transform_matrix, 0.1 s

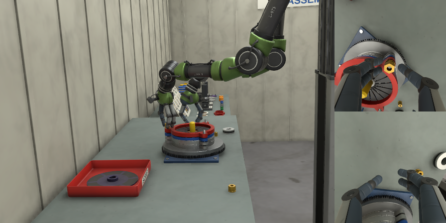R 487 -241 81, -8 -3 -100, -95 -29 8, 34, tips 0 -26 146, 12 25 146, -12 25 146. L 578 -2 128, -4 6 -100, 58 -81 -7, 33, tips 0 25 145, 12 -24 147, -12 -25 146. Base. Camera 336 1608 519, 14 -97 -20, -99 -13 -6
right matrix: 0.295 -0.952 -0.078 0.487 -0.956 -0.293 -0.028 -0.241 0.004 0.083 -0.997 0.081; gripper: 0.034; thumb: 0.000 -0.026 0.146; index: 0.012 0.025 0.146; middle: -0.012 0.025 0.146
left matrix: 0.812 0.583 -0.038 0.578 0.584 -0.810 0.056 -0.002 0.002 -0.068 -0.998 0.128; gripper: 0.033; thumb: 0.000 0.025 0.145; index: 0.012 -0.024 0.147; middle: -0.012 -0.025 0.146
base: 0.000 0.000 0.000

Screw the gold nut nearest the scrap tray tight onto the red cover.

right thumb: 0.000 -0.026 0.145; index: 0.012 0.024 0.146; middle: -0.012 0.024 0.146
left matrix: 0.813 0.581 -0.038 0.578 0.583 -0.811 0.056 -0.002 0.002 -0.068 -0.998 0.128; gripper: 0.011; thumb: 0.000 0.015 0.145; index: 0.012 -0.012 0.146; middle: -0.012 -0.014 0.146
